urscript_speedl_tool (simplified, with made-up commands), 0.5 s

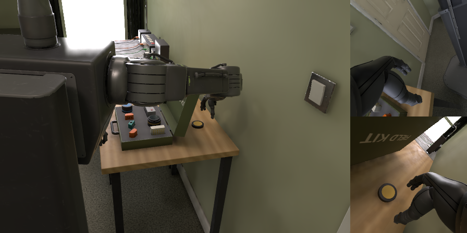R 175 609 1134, -1 100 0, -40 0 92, 69, tips 12 -2 104, 20 80 105, 6 80 105, -9 33 56, -18 32 50. L -253 548 799, 5 100 2, -87 3 50, 59, tips 13 -4 105, 20 -75 105, 5 -75 106, -9 -34 56, -18 -33 50. Base. Camera 1485, 2 49 87, 100 -4 0

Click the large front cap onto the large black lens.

right: speedl(in_tool([0.013, 0.002, 0.038, 0.00, 0.00, 0.00]), a=5)
right: rq_move(37)
right: set_thumb([0.000, 0.000, 0.000])
right: set_index([0.000, 0.000, 0.000])
right: set_middle([0.000, 0.000, 0.000])
right: set_ring([0.000, 0.000, 0.000])
right: set_little([0.000, 0.000, 0.000])
left: speedl(in_tool([0.001, 0.000, 0.000, 0.00, 0.00, 0.00]), a=5)
left: rq_move(71)
left: set_thumb([0.000, 0.000, 0.000])
left: set_index([0.000, 0.000, 0.000])
left: set_middle([0.000, 0.000, 0.000])
left: set_ring([0.000, 0.000, 0.000])
left: set_little([0.000, 0.000, 0.000])
set_base([0.000, 0.000, 0.000])
